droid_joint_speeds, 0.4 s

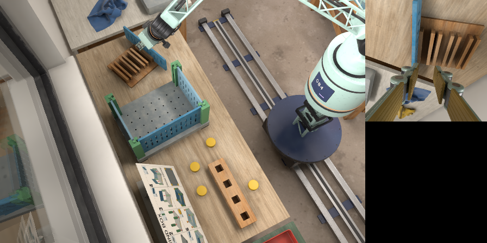R joints 29 51 94 114 -23 -79, 826 -580 194, 18 -50 -85, 94 34 0, 34. Torso joints 221. Camera 1060 443 1545, -15 -37 -92, -90 43 -3

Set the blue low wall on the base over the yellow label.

[0.13, 0.06, 0.02, -0.22, 0.11, 0.13, 0.80, 0.000]
